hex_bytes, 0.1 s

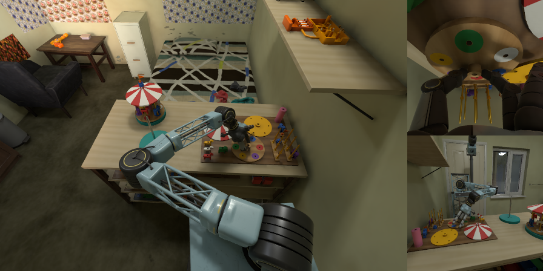R 261 852 592, 57 82 -8, 18 -3 98, 28, tips 0 -28 176, 30 122 159, 0 23 178, -30 122 159. Camera 900, 0 79 61, 100 0 0

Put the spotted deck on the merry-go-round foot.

7FE8017FC800800800F0D80087A7C38007CB82880074E78E8007CB828
